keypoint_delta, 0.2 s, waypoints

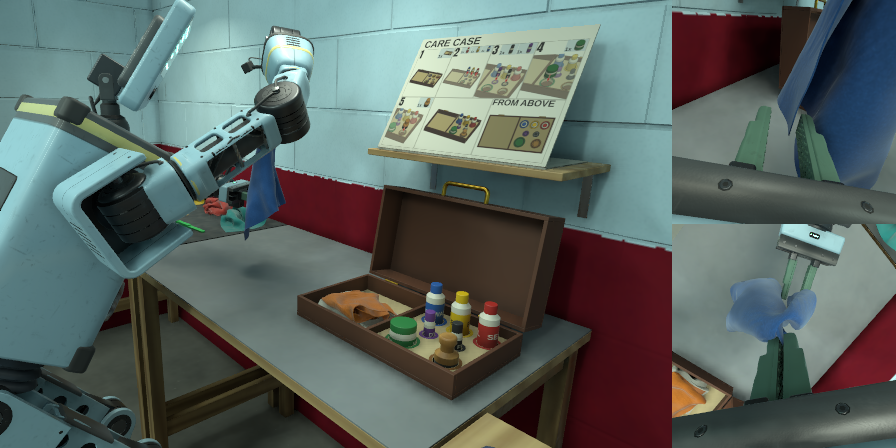R -165 72 1294, -17 97 19, -9 -21 97, 2. L -196 284 1354, 91 14 -39, -39 1 -92, 25. Base. Camera 477, 1 25 97, 100 -3 0

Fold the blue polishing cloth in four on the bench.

R500500500499499504500501495 L511502495500500501500500501 B500500500
